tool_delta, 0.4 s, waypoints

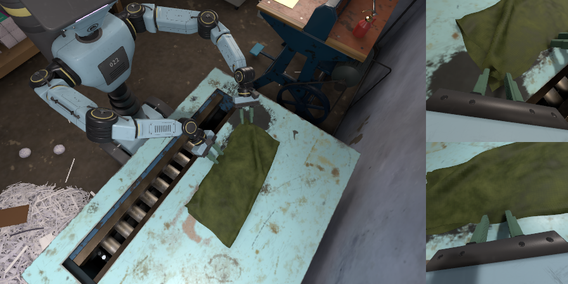R 68 937 340, 64 69 -35, -48 0 -88, 37. L 205 929 523, 14 72 -68, -98 1 -19, 33. Camera 1803, 4 91 40, 100 -5 0

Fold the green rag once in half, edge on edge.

R496500503500498499490 L500500501500500500490
